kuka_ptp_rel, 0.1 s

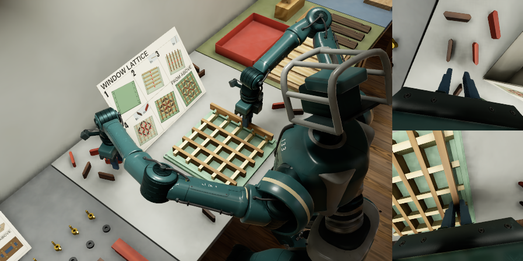R joints 127 36 -118 125 -67 71 79, 339 -120 76, 0 0 -100, -2 -100 0, 11. L joints 108 33 -116 59 -68 85 40, 594 288 71, 0 -1 -100, 32 -95 1, 26. Torso joints 249. Base. Camera -140 805 1161, 41 -53 -74, -80 -60 -1

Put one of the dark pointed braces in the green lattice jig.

R: PTP_REL {A1 -0.01, A2 0.08, A3 -0.04, A4 0.09, A5 -0.06, A6 -0.04, A7 0.02}
R: GRIP(0.4)
L: PTP_REL {A1 -1.26, A2 -0.95, A3 0.17, A4 -4.26, A5 0.11, A6 0.37, A7 -2.23}
